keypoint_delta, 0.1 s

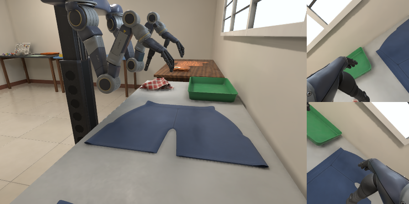R 23 140 824, 0 100 0, 99 0 -16, 96, tips 15 -12 123, 21 106 124, 4 106 125, -13 107 122, -28 104 102. L 111 109 1106, 0 100 0, -99 0 16, 96, tips 15 12 123, 21 -106 124, 4 -106 125, -13 -107 122, -28 -104 102. Base. Camera 386, 0 35 94, 100 1 0

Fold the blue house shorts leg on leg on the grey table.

R500500500500500500500500501 L500500500500500500500500501 B520448491
